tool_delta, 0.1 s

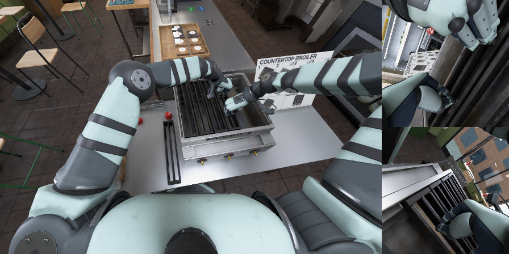R 174 479 338, -1 99 13, -99 1 -15, 0, tips 13 31 104, 14 44 105, 5 38 53, -9 36 46. L 155 478 465, -3 97 24, -99 1 -16, 0, tips 14 -31 104, 14 -44 105, 6 -38 53, -8 -36 47. Base. Head 0 60. Camera 1388, 0 87 49, 100 0 0

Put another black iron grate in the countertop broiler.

R502501499500500499500t508538476i508468477m500500500r500500500 L498501499500500499501t504464478i508534475m500500500r500500500 B500500500
